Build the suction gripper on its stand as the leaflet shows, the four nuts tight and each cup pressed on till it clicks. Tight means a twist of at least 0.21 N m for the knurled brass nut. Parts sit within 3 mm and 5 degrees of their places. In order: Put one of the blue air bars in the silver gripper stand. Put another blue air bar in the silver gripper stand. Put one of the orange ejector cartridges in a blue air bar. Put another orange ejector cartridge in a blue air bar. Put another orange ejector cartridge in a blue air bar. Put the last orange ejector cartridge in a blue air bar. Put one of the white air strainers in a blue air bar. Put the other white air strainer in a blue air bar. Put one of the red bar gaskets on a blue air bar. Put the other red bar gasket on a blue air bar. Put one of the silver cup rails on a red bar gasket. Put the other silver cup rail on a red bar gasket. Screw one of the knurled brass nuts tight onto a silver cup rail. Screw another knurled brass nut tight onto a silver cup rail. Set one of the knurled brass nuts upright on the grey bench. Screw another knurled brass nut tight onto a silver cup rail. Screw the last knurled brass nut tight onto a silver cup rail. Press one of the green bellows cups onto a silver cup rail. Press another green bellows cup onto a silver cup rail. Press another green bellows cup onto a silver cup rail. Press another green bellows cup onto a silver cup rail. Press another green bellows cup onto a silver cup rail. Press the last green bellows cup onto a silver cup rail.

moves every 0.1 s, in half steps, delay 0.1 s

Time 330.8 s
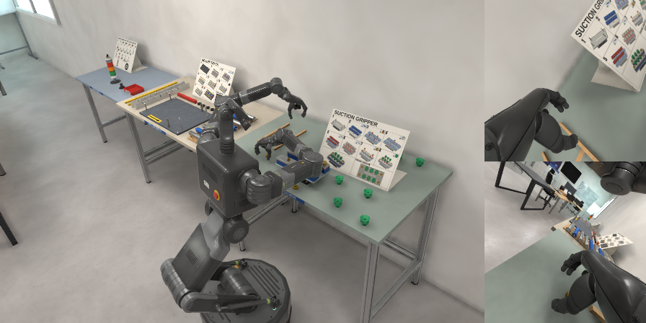C533 R500793708482597517426475563053t515509625i524577626m506577626r490540566l479539559e555752613 L554755739500600500402500480053t515487624i523419625m507419625r490460566l479461559e455727734

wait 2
R499498496
hold
Lt500501500i500498500m499502499
Lt500507501i498491501m499515493
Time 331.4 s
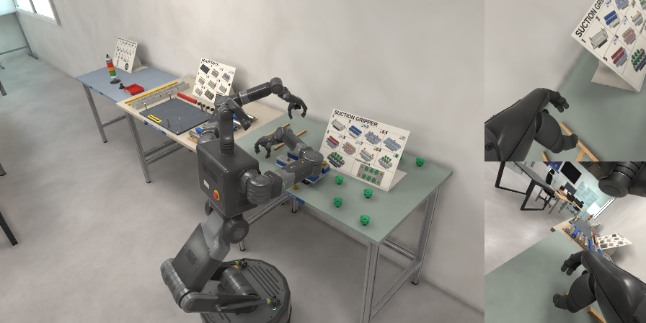C533 R500792708482597517426475563046t515516625i524577626m506577626r490540566l479539559e555751613 L554755739500600500402500480053t515487624i523419625m507419625r490460566l479461559e454727734

Lt500516501i495482501m498529477
Lt500522499i494480499m500533460
Lt501518498i494485497m501522459
Lt500510498m501509476
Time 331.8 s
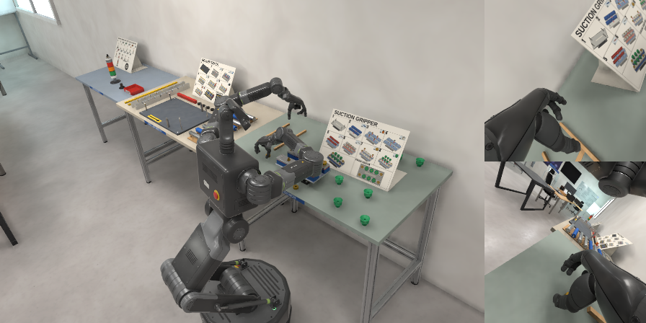C533 R500792708482597517426475563046t515516625i524577626m506577626r490540566l479539559e555751613 L554755739500600500402500480063t515502625i519401626m505448603r490460566l479461559e454727734

Lt500504499
Lm500500495
R500496498 Lt500498500i499501500
R500476498 L484504492498506499500t500493501i499507501
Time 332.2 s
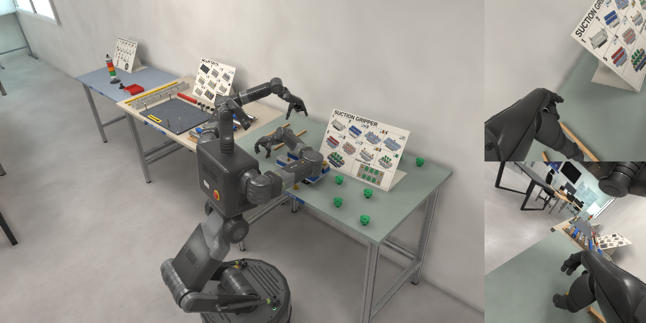C533 R500792708482597517426475563046t515516625i524577626m506577626r490540566l479539559e555751613 L554755739500600500402500480071t515512623i516396624m506457578r490460566l479461559e454727734

R499450496500502500500 L463514482491516498500t500488501i500512501
R505420486498508499500e513442493 L438532474481536498500t500485501i500510500
R514402474497514497500e524420478 L422552467469558501500t500487500
R533408447497520497500e539420449 L420564468462570505500t500487500i500507499
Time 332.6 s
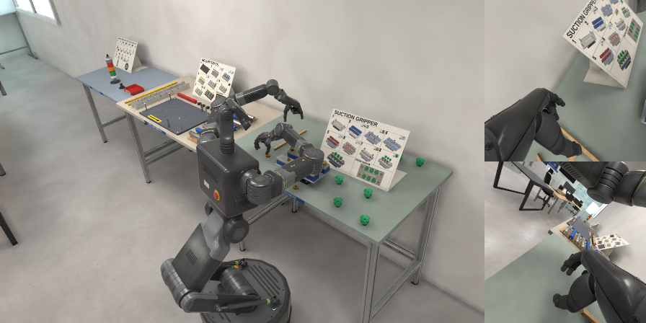C533 R501783707483597517427476564046t515516625i524577626m506577626r490540566l479539559e557745613 L547758736501600493400500492053t515501624i515409626m506456574r490460566l479461559e448731736

R550432416495524497500e552432418 L424566467459576508500t500487500i500511500
R565462394495526497500e557444394 L430564465460578514500t500488500i500512500
R568482387495528497500e551454385 L432564463461578519500t500496500i500511500
R570492387493530498500e540456382 L432566463464574523500t500498500i500505500
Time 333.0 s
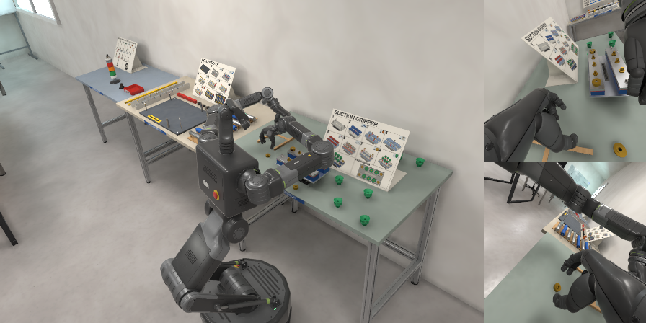C533 R510769693489598517438480576046t515516625i524577626m506577626r490540566l479539559e567730597 L531771729486594470409499542032t515485624i515419626m506456574r490460566l479461559e444740737

R566494390491532498500e529462380 L432564465471566523500t500499500i500503500
R568492387491534496500e520470376 L442560471480550519500t500498500
R566494388491534496500e511480376 L458552477489530513500i500504500
R568494387491534496500e502482372 L476536485496516507500t500501500i500501500
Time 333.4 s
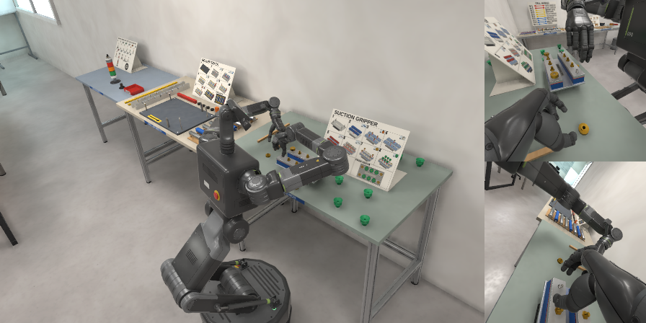C533 R525767670494599515457484589046t515516625i524577626m506577626r490540566l479539559e574722571 L516785722457583465437501578027t515483624i515425626m506456574r490460566l479461559e451748735

R570496387491534498500e491492375 L490524492499506504500t500499500
R570492389491534498500e482496375 L500510498
R570494389490532500500e475508378 L500508498
R569494391490532500500e468514382 L500502498t500499500
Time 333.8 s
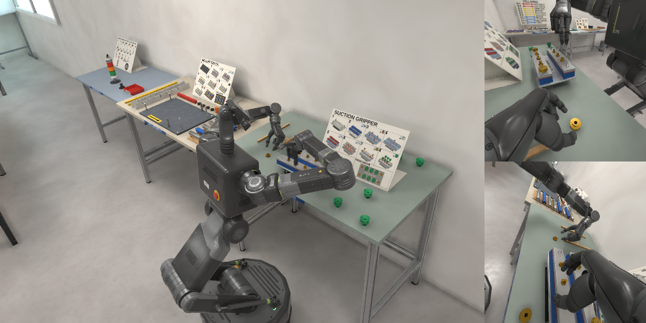C533 R539766646499599511480489597046t515516625i524577626m506577626r490540566l479539559e572720544 L513790721452581466442500582026t515482624i515426626m506456574r490460566l479461559e452751735

R570496389492532500500e458522385
R570496389492530500500e451526388
R570494389492528500500
R569494393492526500500
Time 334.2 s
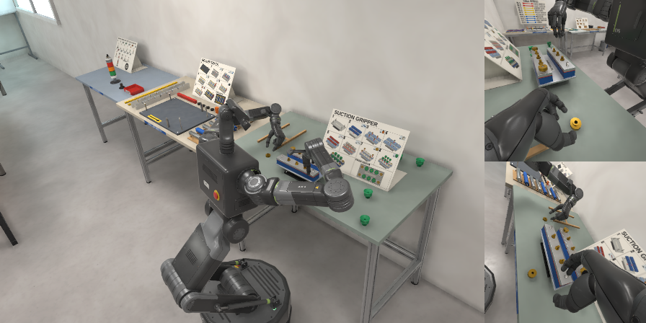C533 R554765623500600506503494600046t515516625i524577626m506577626r490540566l479539559e564724519 L513791720452581466442500582025t515481624i515426626m506456574r490460566l479461559e452751735

R566494396492522500500
R558494408494518499500
R548494425494514501500
R532498451496508501500 L498500500
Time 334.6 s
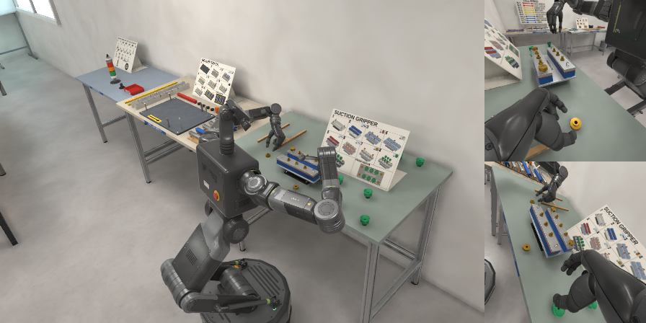C533 R567764602500600502520498598046t515516625i524577626m506577626r490540566l479539559e552732502 L513791720452581466442500582025t515481624i515426626m506456574r490460566l479461559e452751735

R513498478
hold
hold
hold
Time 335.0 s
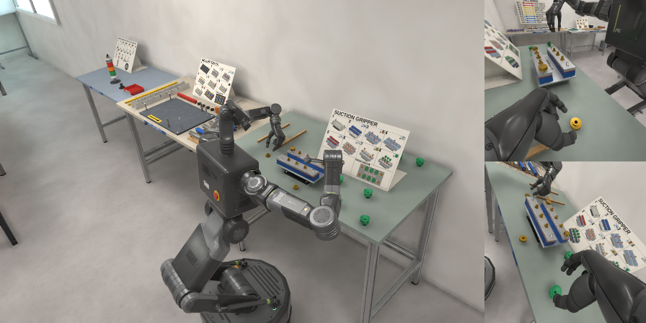C533 R571764596500600500523500597046t515516625i524577626m506577626r490540566l479539559e549734499 L513791720452581466442500582025t515481624i515426626m506456574r490460566l479461559e452751735

hold
hold
L500496498
hold
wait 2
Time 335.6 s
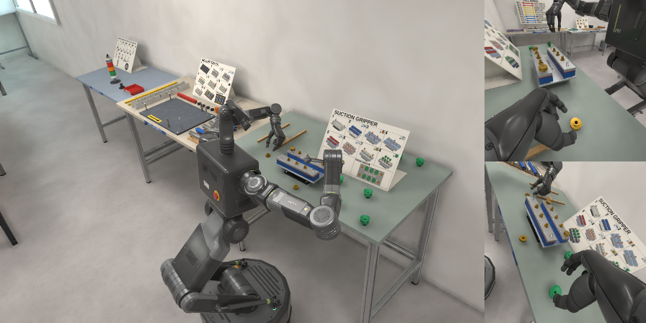C533 R571764596500600500523500597046t515516625i524577626m506577626r490540566l479539559e549734499 L513791720452581466442500582025t515481624i515426626m506456574r490460566l479461559e453751735

L497504497
L496508493
L491516490
L485522489
L481528488
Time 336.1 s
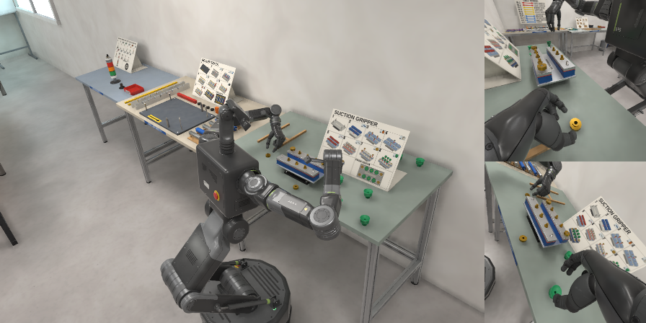C533 R571764596500600500523500597046t515516625i524577626m506577626r490540566l479539559e549734499 L513793719452581466442500582025t515481624i515426626m506456574r490460566l479461559e452752735

L481526488
L485520489
L490512492
L495506495
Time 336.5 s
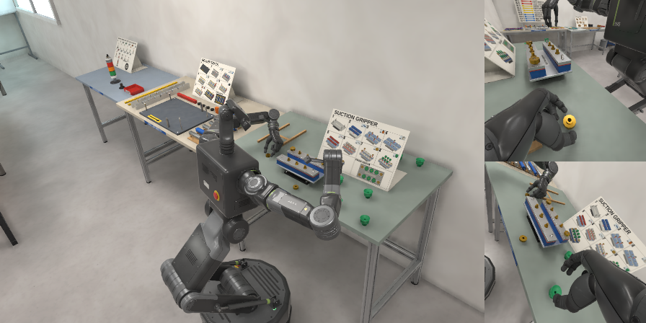C533 R571764596500600500523500597046t515516625i524577626m506577626r490540566l479539559e549734499 L510799717452581466442500582025t515481624i515426626m506456574r490460566l479461559e448754735

hold
hold
Lt500495500i500506500
hold
Lt499495500
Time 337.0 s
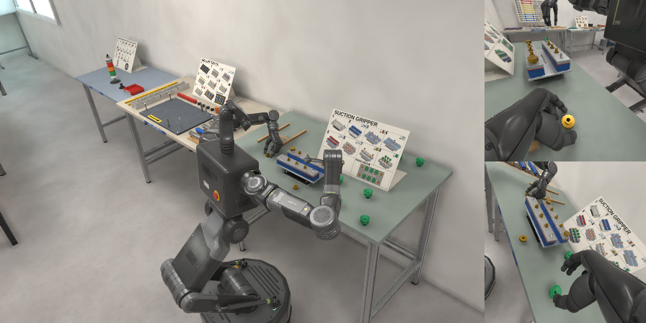C533 R571764596500600500523500597046t515516625i524577626m506577626r490540566l479539559e549734499 L509799717452581466442500582025t516481624i515426626m506456574r490460566l479461559e447754735

Lt499496500i499506500
Lt499496500i500506500
Lt499495500i500506500
Lt499495500i500507500
